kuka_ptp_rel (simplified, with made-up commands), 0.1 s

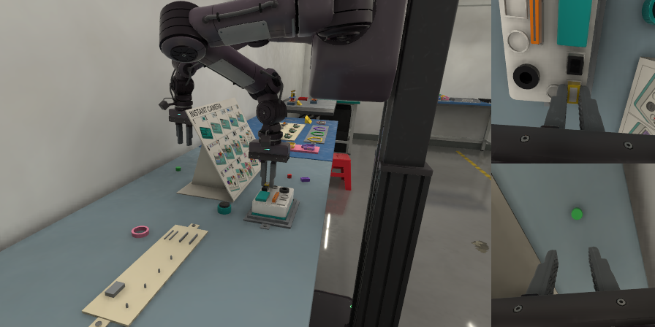R joints 94 14 -125 59 -62 21 -115, 605 -156 111, 0 0 -100, 96 -28 0, 35. L joints 82 11 -118 122 -68 -22 109, 236 29 65, 0 0 -100, 100 0 0, 13. Torso joints 750. Base. Camera 57 851 391, 28 -91 -31, -95 -30 3

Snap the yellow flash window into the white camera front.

L: PTP_REL {A1 -0.07, A2 0.07, A3 -0.07, A4 -0.04, A5 0.17, A6 -0.11, A7 -0.16}
L: GRIP(27.6)
